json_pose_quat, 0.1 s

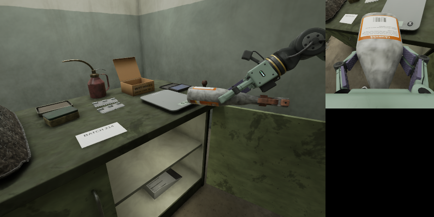R 557 198 643, 11 77 -63, 88 -37 -29, 101. Camera 57 360 824, 92 6 -39, 5 -100 -4
{"arm": {"position": [0.557, 0.198, 0.643], "rotation": [0.339, -0.783, -0.449, -0.264], "gripper": 0.101}}

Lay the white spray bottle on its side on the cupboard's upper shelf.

{"arm": {"position": [0.548, 0.181, 0.628], "rotation": [0.318, -0.747, -0.497, -0.305], "gripper": 0.092}}
